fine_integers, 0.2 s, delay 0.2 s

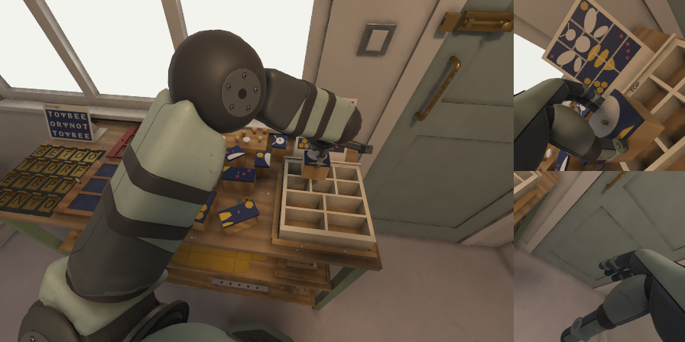R 430 -359 261, 0 0 -100, 100 0 0, 81, tips 13 -10 103, 18 89 104, 3 90 105, -11 90 102. L 594 66 191, -2 1 -100, -96 -29 2, 49, tips 14 -9 104, 20 -71 105, 5 -70 105, -9 -36 47. Base. Head 26 49. Camera 125 30 630, 59 29 -75, 43 -90 0
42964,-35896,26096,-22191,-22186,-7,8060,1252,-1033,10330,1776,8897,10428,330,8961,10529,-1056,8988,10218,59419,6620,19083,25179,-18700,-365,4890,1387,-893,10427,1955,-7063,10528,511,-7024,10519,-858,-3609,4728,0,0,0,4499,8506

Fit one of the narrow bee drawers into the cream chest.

42968,-35790,26136,-22209,-22205,4,8060,1251,-1032,10330,1776,8896,10428,329,8961,10529,-1056,8988,10219,59408,6701,19103,25175,-18695,-356,3398,1389,-2240,10329,1844,-6467,10530,511,-6273,10420,-856,-3612,4720,1645,-4124,240,4499,8505
